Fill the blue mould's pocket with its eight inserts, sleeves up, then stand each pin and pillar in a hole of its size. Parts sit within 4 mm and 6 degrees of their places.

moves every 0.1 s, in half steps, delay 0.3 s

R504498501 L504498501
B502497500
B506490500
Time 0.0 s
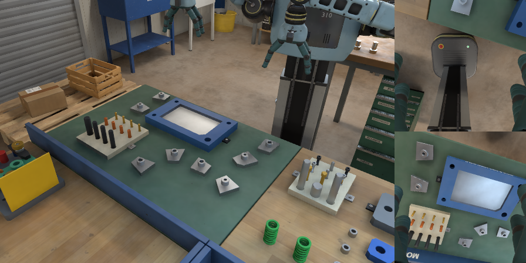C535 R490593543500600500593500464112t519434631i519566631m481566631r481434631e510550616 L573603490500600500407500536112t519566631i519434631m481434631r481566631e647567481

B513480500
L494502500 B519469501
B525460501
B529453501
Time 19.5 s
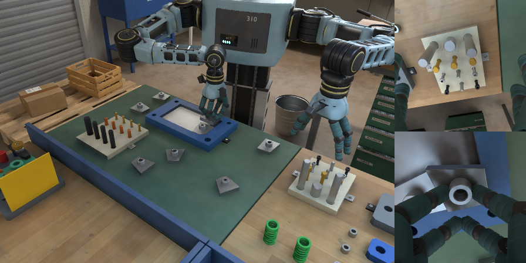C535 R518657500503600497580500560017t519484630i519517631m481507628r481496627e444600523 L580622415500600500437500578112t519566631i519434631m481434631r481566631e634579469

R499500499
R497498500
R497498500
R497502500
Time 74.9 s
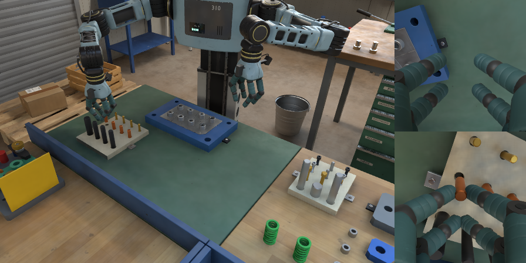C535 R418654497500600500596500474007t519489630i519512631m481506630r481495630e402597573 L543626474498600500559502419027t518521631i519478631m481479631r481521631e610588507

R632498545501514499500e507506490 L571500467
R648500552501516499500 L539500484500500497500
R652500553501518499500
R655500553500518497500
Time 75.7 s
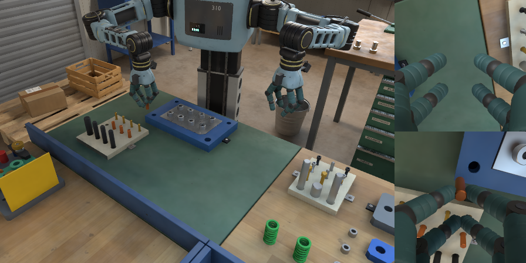C535 R457649511499600499591501459007t519489630i519512631m481506630r481495630e405597568 L567627463500600500559500419027t518521631i519478631m481479631r481521631e620587516

R581502531501508499500e538506462
R543502518500504497500 L499498501
hold
hold
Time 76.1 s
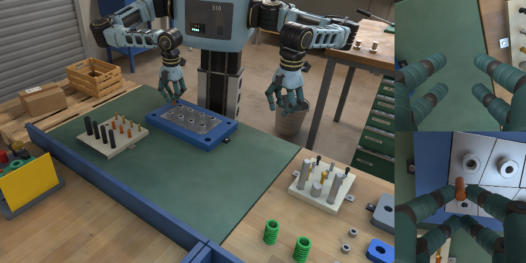C535 R481649519499600500587501451007t519489630i519512631m481506630r481495630e414600558 L568627463500600500559500419027t518521631i519478631m481479631r481521631e620587516

hold
hold
hold
hold
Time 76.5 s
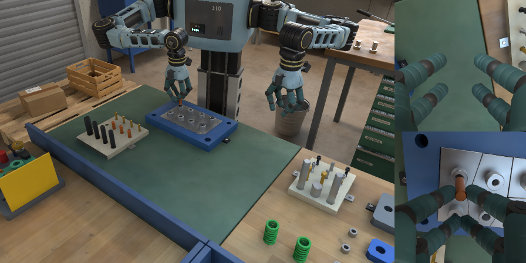C535 R484649520500600500587500450007t519489630i519512631m481506630r481495630e417601556 L567627463500600500559500419027t518521631i519478631m481479631r481521631e620587516

R497500503 L496498504
R494500503 L495498506
hold
hold
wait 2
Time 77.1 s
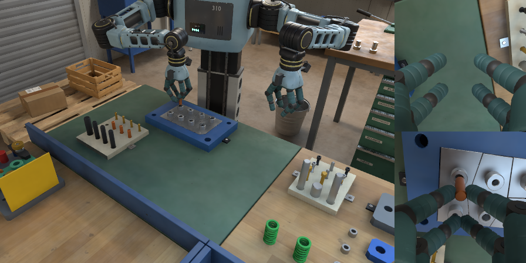C535 R484649520500600500587500450007t519489630i519512631m481506630r481495630e416601556 L567627463500600500559500419027t518521631i519478631m481479631r481521631e620587516

R500504503
R500510503
R499516504
R499520504
R499522504
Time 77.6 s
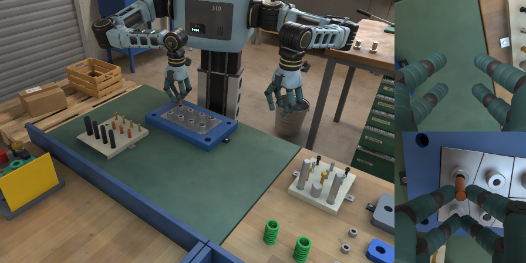C535 R484650520500600500587500450007t519489630i519512631m481506630r481495630e416601556 L567627463500600500559500419027t518521631i519478631m481479631r481521631e620587516

R499520501
R499514501
R499510501
hold
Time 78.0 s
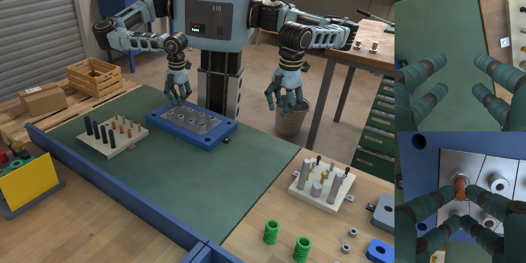C535 R484654521500600500587500450007t519489630i519512631m481506630r481495630e416602557 L567627463500600500559500419027t518521631i519478631m481479631r481521631e620587516

hold
hold
R499500501t500504499i500493498m500494498r500506498
R500494503t500501500i500501500m500499500r500499500
